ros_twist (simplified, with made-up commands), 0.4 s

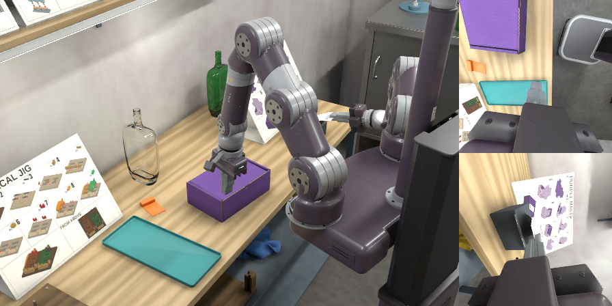R 528 -509 901, 95 25 -21, 20 5 98, 0. L 391 161 972, 10 0 -99, -99 0 -10, 0. Base. Camera -545 1000 1882, 63 -57 -53, -68 -74 -1

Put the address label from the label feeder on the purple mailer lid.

right_twist: {linear: {x: -0.062, y: 0.023, z: 0.095}, angular: {x: 0.00, y: 0.00, z: 0.00}}
right_gripper: {position: 0.000}
left_twist: {linear: {x: 0.000, y: 0.000, z: 0.000}, angular: {x: 0.00, y: 0.00, z: 0.00}}
left_gripper: {position: 0.000}
cmd_vel: {linear: {x: 0.000, y: 0.000}, angular: {z: 0.000}}
